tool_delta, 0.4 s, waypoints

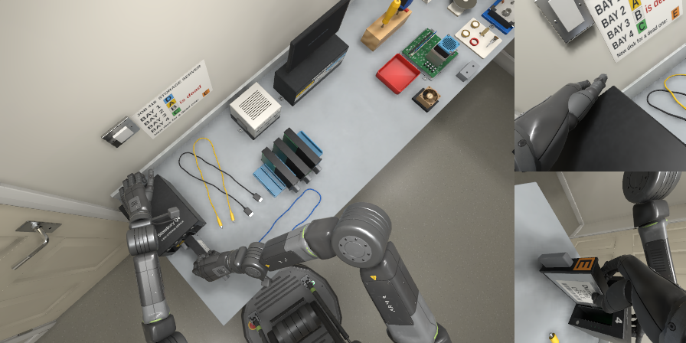R -152 962 -47, -44 80 41, -74 -6 -67, 21, tips 15 34 124, 24 69 125, 6 70 124, -10 43 56, -22 42 51. L -346 961 160, -4 94 34, 50 31 -81, 0, tips 65 -96 80, 23 -80 105, 5 -84 111, -13 -78 106, -32 -68 91. Base. Camera 1069, 0 97 23, 100 0 0

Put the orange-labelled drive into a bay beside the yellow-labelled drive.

R491500504499500500485t500523491i498487496m500489496r500500500l500500500 L499500500t500500500i500500500m500501500r500501500l500500499 B500501500
